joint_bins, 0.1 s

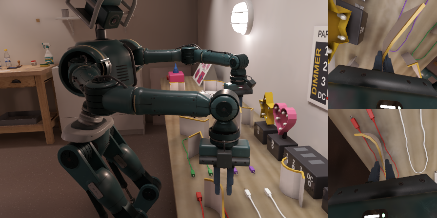R joints 82 56 -82 55 -95 89 -94, 535 -508 114, 0 -1 -100, 100 4 0, 16. L joints 90 12 -93 57 91 -88 -23, 584 79 132, 0 0 -100, -93 -38 0, 5. Torso joints 359. Base. Camera 542 -1107 494, -22 93 -28, 97 22 -5

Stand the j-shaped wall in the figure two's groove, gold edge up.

124 127 128 126 128 123 127 37 133 130 131 131 130 122 128 16 128 128 128 128
